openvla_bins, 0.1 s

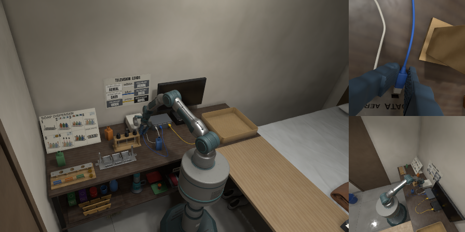R -301 153 2125, -31 83 47, -85 -2 -52, 15. Base. Camera 1454, 10 -80 -59

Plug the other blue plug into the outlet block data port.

128 129 128 128 128 128 22 128 128 128
